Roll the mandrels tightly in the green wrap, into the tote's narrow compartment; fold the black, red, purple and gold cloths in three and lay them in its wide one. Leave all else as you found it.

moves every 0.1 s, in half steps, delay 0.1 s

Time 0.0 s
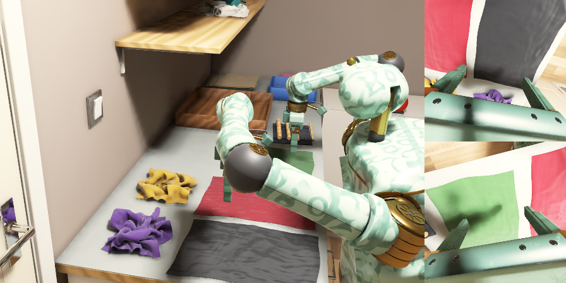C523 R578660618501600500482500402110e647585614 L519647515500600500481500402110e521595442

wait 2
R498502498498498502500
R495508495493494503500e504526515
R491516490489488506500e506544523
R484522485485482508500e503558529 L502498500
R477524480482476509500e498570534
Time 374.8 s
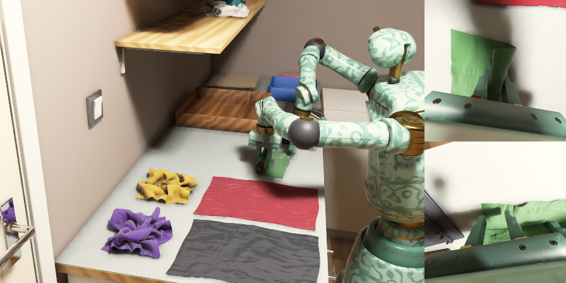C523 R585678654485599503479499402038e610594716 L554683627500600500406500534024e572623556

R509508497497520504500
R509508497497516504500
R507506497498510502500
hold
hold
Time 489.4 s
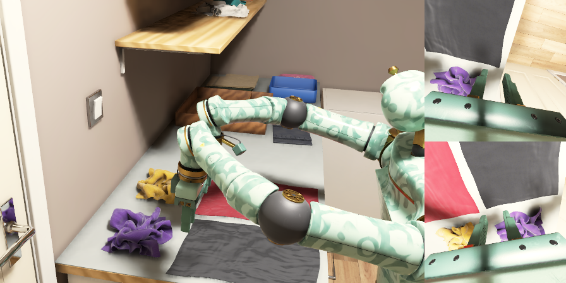C523 R502653524494600502478500402031e563610565 L492652480493600501478499402031e536607419

R497514504 L498514502
R495528505 L494528501500500498500
R492542509500500498500 L490542500
R490552513498500498500 L488550502500498498500
R490558514498498498500 L487558504498498498500
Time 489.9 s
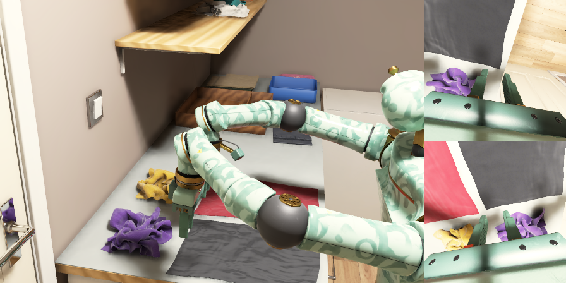C523 R500658525494600502478500402031e562613565 L490657480494600501478500402031e535610420

R490562514498498498500 L487560504498500498500
R490564514501500496500 L485562504500500498500
R488564512501500496500 L484562501500498498500
R490558513 L486556502500500498500
R492550513 L489550502500500498500
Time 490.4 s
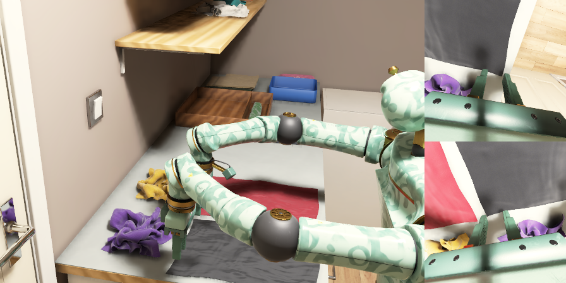C523 R497675529498600501479500402031e561624564 L486674481497600500479500402031e534620424

R492540509498500500500 L491540503
R495530505 L494528501500500500500
R498514502 L498514500
L500502500500500500500
hold
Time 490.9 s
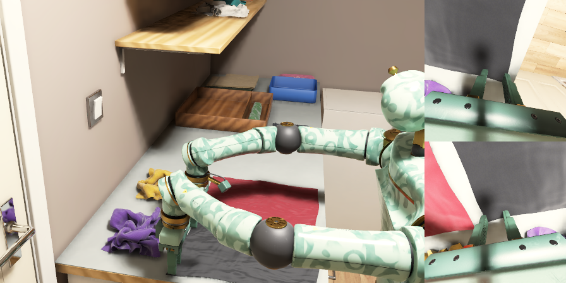C523 R495685531498600500479500402031e561630563 L484684481498600500479500402031e534626427

R502498500
L502500500
R500502500 L502502500
R500504500 L502504500
R502504500 L500506500
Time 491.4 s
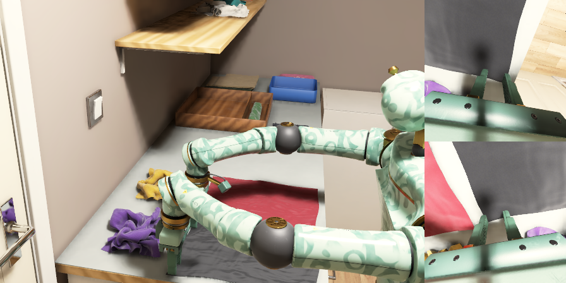C523 R495685531498600500479500402031e561630563 L484684482498600500479500402031e534626428

R502504500 L500506500
R500506500 L500506500
R500508500
hold
L500506500
hold
R500506500500500498496 L500506500498500500496
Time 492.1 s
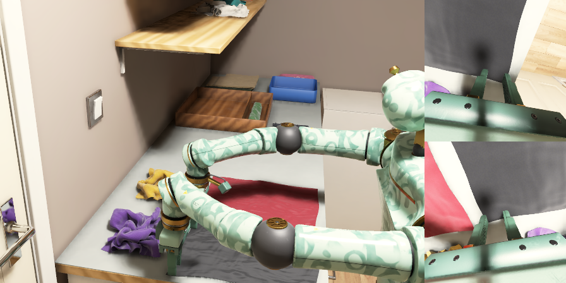C523 R495686531498600500479500402031e561630563 L484684482498600501479500402031e534627428

R500506498
R501506496500500500494 L502506502500500500495
hold
R499506496500500500494 L502506502500500500495
R499506494 L501506504
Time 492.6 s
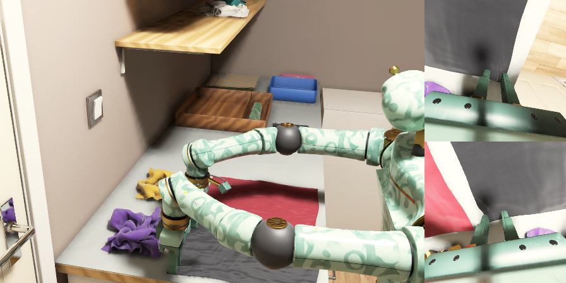C523 R495686530498600500479500402022e560630563 L484684482498600501479501402018e534627428

R499504494500500500494 L501506504498500500495
R499506494 L501506506
R499506496500500500494 L501506504500498500496
R499506494 L501506504
R499504494500500500497 L502506502500500500497
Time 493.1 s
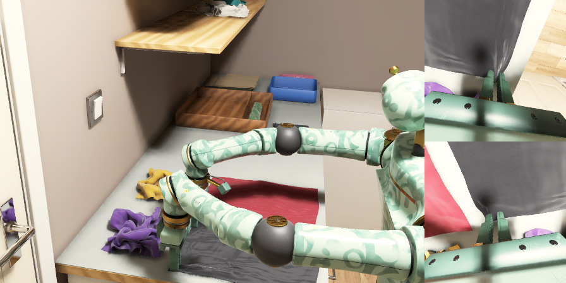C523 R495686530498600500479500402010e560630562 L484684483498600500480500402009e535627430

R499506492 L501506504
R499506494500500500497 L500506502500500500497
R499506494 L501506504
R499506494 L501506506
L501506506500500500504
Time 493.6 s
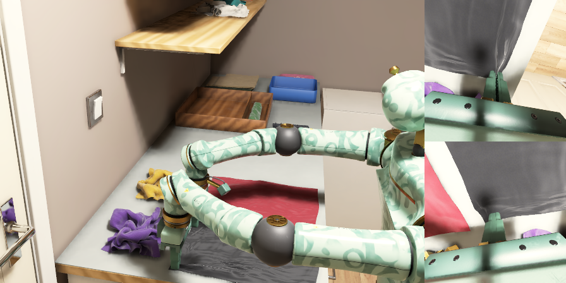C523 R495686529498600501479500402000e560630561 L485684484498600500480500402002e535627430

L501506504
hold
hold
hold
R500498498500500500507
R500496498498500500509
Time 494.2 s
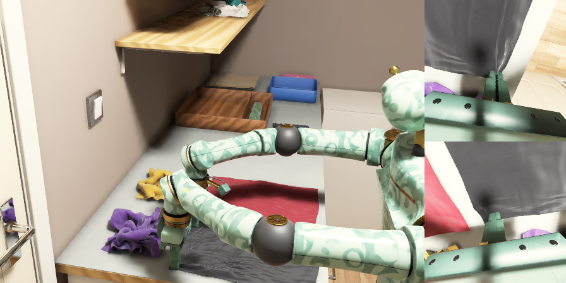C523 R495686528498600501479501402002e560630561 L485684484498600500480499402002e535627431

R498494500
R500494502500500500511
hold
R500500502500500500512
hold
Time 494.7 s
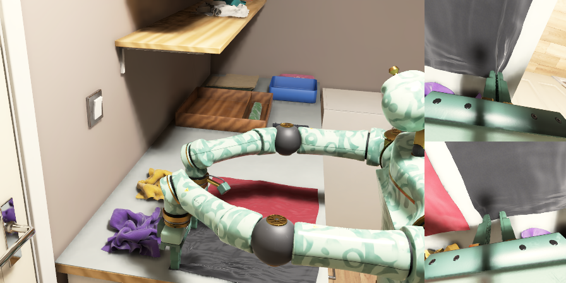C523 R495685528498600501480500402031e560629561 L485684484498600500480499402002e535627430

R502502502498500500511
R502502502
R500504502
hold
R500500500
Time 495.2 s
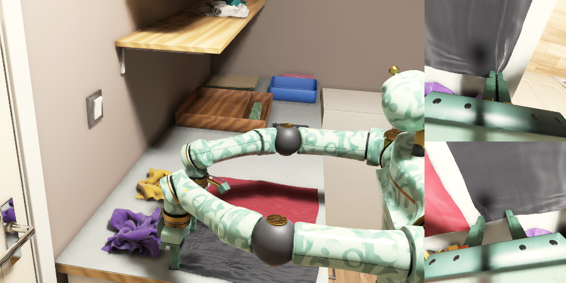C523 R495685529499600500479500402042e560630561 L485684484498600500480499402002e535627431

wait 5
R500502502
hold
hold
hold
R498498498
R499498494500500502500
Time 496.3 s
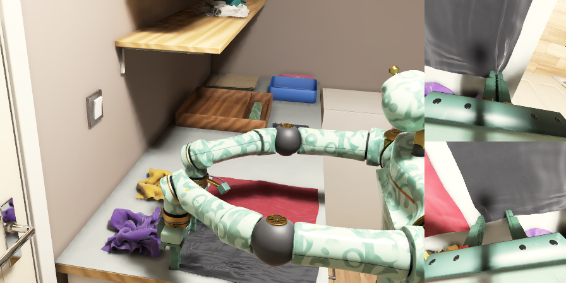C523 R495685529499600500479500402042e560630561 L485684484498600500480499402002e535627431

R499498494
R499498496
hold
hold
R500500500
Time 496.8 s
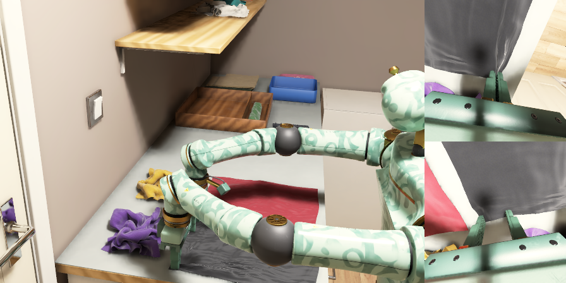C523 R494685527498600500480499402042e560630560 L485684484498600500480499402002e535627431

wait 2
R500504500
R500506500
R500508500
R500508502
R500510502
hold
R500508502
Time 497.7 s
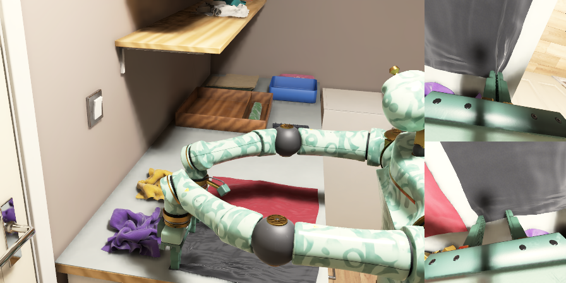C523 R494686527498600500479499402042e560630560 L485684484498600500480499402002e535627431

R500508502498500500495
hold
R500508500
hold
R500506498500500500495
hold
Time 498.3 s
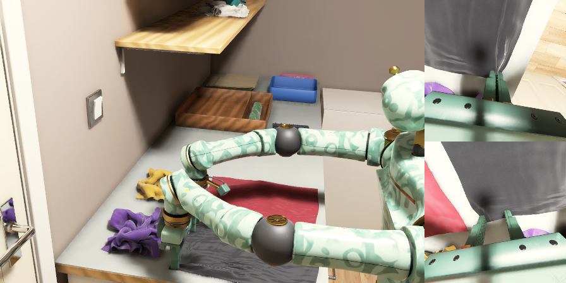C523 R494686528498600500479499402037e560630560 L485684484498600500480499402002e535627431

R500508498498500500495
hold
R500508498500500500494
hold
R498506498498500500495
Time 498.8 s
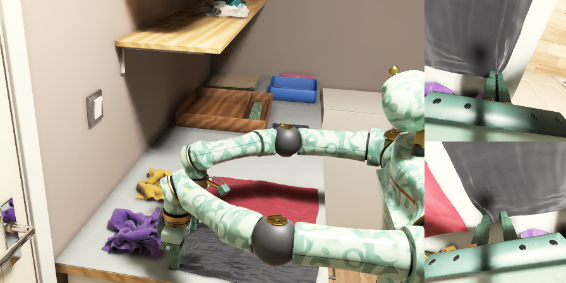C523 R494686527498600500479499402023e560630560 L485684484498600500480499402002e535627431

hold
R500508498500500500495
hold
R501508496500500500495
hold
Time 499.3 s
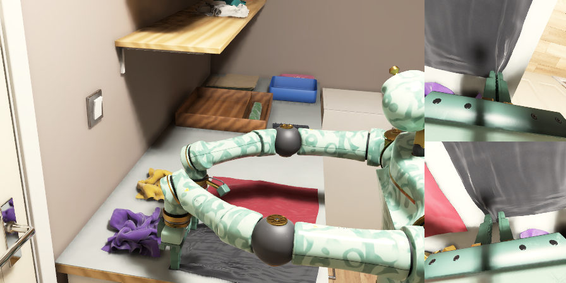C523 R494686527498600500479500402014e559630560 L485684484498600500480499402002e535627431

R500508498498500500497
hold
R500508500500500500497
R500508498
hold
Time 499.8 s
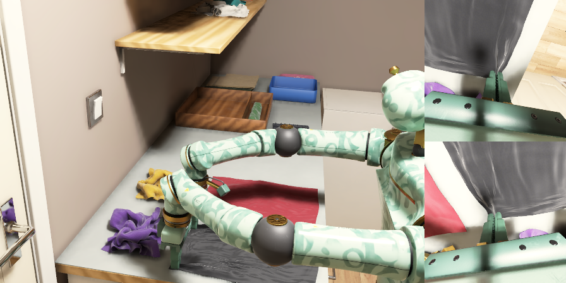C523 R494686527498600499479499402002e559630560 L485684484498600500480499402002e535627431

hold
hold
R500508498498500500504
hold
hold
R500508498500500500500
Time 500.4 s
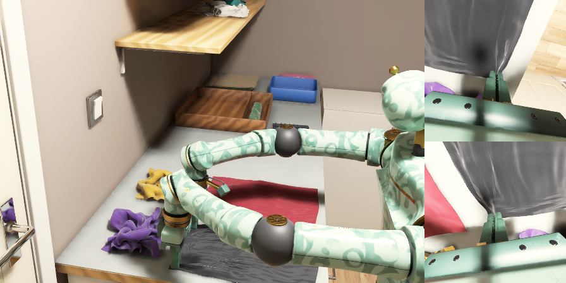C523 R494686527498600500479499402002e559630560 L485684484498600500480499402002e535627431

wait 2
R506490499501500504500 L506490503502500502500
R512472500503500509500 L510472504503500507500
R518452499502500511500 L514452500504500511500
R525444496502500511500 L522442500504500511500
R531444495503500509500 L529444497503500509500
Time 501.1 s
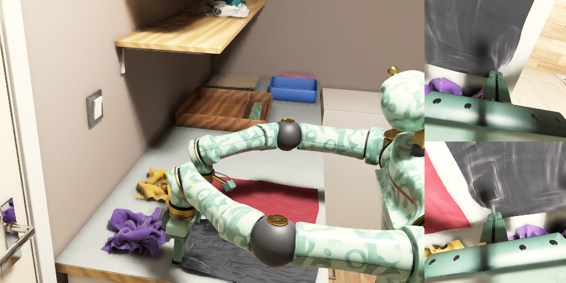C523 R497679526491600501480500402002e561627565 L487677485492600502480500402002e534624426

R537450494501500506500 L534450493501500506500
R546448491501500506500 L544450491501500506500
R553448488501500506500 L552448490501500504500
R559446487501500504500 L561448488502500502500
R561448488502500502500 L563448488502500502500
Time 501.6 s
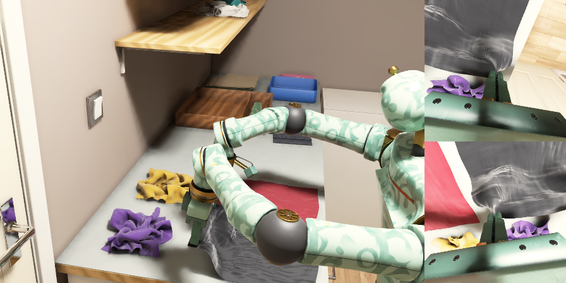C523 R507666524485599503479500402002e566618574 L496665483485599504480500402002e535614415

R561448488 L565448486
R561448488500500500500 L563448488
R559444487 L561446488
R557440487 L558442489
R557436487 L557438489
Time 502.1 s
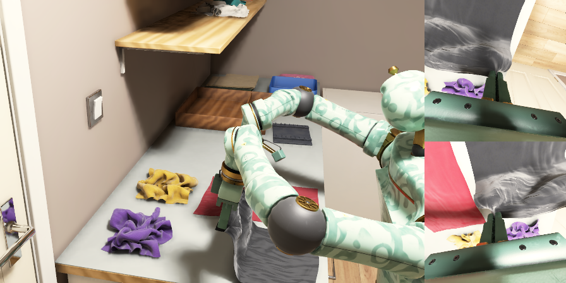C523 R524651521483598504479500402002e571606579 L514649479483598504479501402002e538602406

R559436487498500498500 L557436489498500498500
R559440487499498496500 L557438489499500496500
R557444487 L557444489
R557458487499500496500 L557458489499500496500
R557472487499500494500 L557474489499500494500
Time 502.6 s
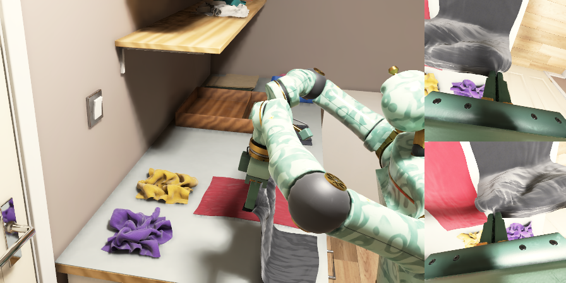C523 R539635518484599503480500402002e578592580 L529634476484599504479501402002e545589402

R555490489499500492500e512484502 L554492491499500492500
R553504488499500492500e505498505 L554504491497500491500
R551516488497500491500e503502505 L552514490498500489500
R550522490498500489500 L550520490498500489500
R551528488498500489500 L552526490498500489500
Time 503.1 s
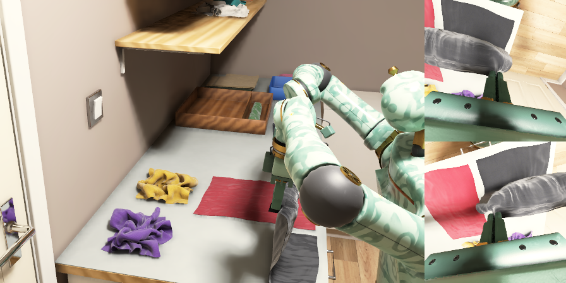C523 R553636515491600502480500402002e581588581 L543634473492600502479500402002e548585399

R553532488498500489500 L552532490498500489500
R552540490498500489500 L552540490500500490500
R553546488498500489500 L555546489500500490500
R551548488497500491500 L555548489498500489500
R550550490497500491500 L552550490498500489500
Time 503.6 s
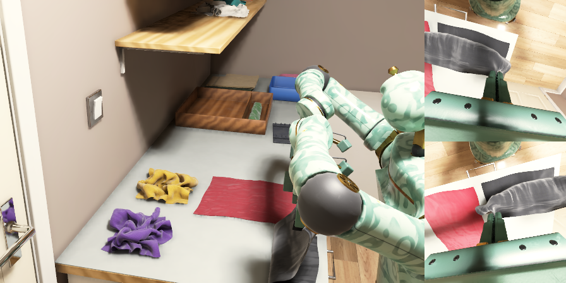C523 R567646512500600500480500402002e581591582 L557645470500600501479501402002e547587397

R546548491497500491500 L546548491499500492500e485526504
R540544492497500491500e482530499 L540544492499500494500e484528501
R532536493 L532536493499500494500
R523528494499500496500 L523526496
R513516496 L514514498
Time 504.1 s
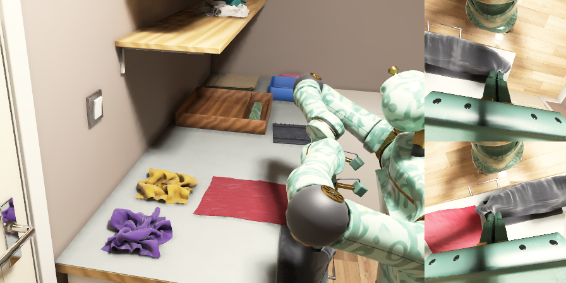C523 R578658510506600498479500402002e577597582 L567656468507600499480500402002e544593399

L506504499
hold
hold
R485478504501500504500 L486478502501500504500
R470456507503500509500 L469458505501500508500
R458442511504498513500 L458444507502500512500
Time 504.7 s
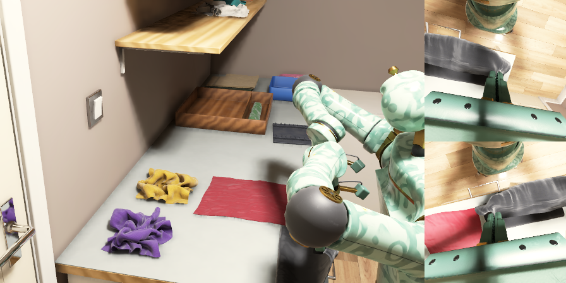C523 R577657510506600498479500402002e577597582 L567656468506600499480501402002e544593399

R449436512504500515500 L450438510502500514500
R443436513503500517500 L443438511501500516500
R441440513505500517500 L442442511501500516500
R443454513505500517500e505488497 L444456509503500517500
R445470511504500515500 L444470509504500515500
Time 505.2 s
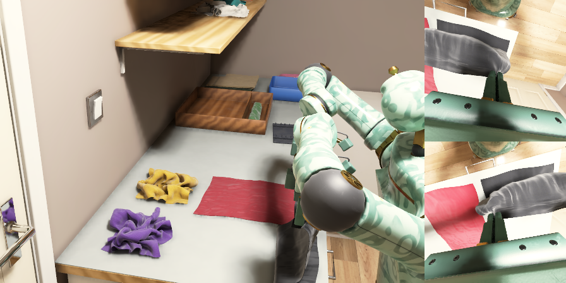C523 R563642513493600502480500402002e582588582 L553640471493600501479500402002e549585398

R445486511502500512500 L445488511502500512500
R445498513502500512500 L445498511502500512500e487518506
R445504513502500512500 L445504511502500512500
R450506510504500513500 L450506510502500512500
R460506508502500511500 L460508508502500511500
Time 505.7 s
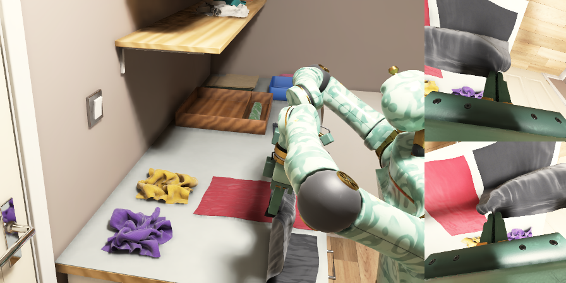C523 R550638516482598504480500402002e581590582 L540637473483598503480500402002e547587399

R477506504501500506500 L477508504
R504506499 L504506499501500504500
R530508493 L532506493
R553508488500500502500 L552508490
R563512486 L563512488
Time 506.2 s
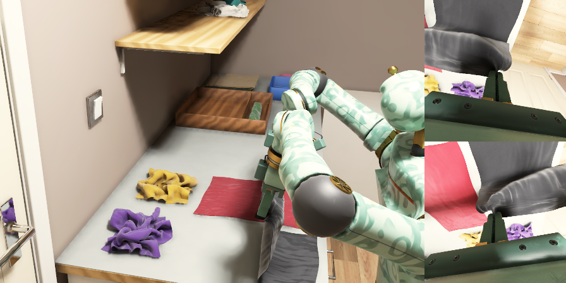C523 R545640517476597505480501402002e580592582 L535639474476597505480500402002e546588399

R563520488500500498500e504496503 L563520488499500496500
R559530487499500494500 L561530488
R557542487499500492500 L559542487499500494500
R559552487497500491500 L559550487497500491500
R557554489497500491500 L557554489498500489500
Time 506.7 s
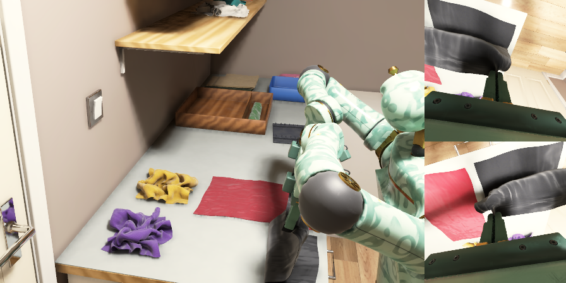C523 R561647513478597505479501402002e580590582 L551646471478597504480500402002e548587398

R550554490497500491500 L552552490498502489500e482524509
R540546490497500491500 L544544491500502490500e484526510
R532536493499498492500 L532536493499500492500e487520506
R519520497 L519520497e493510507
hold
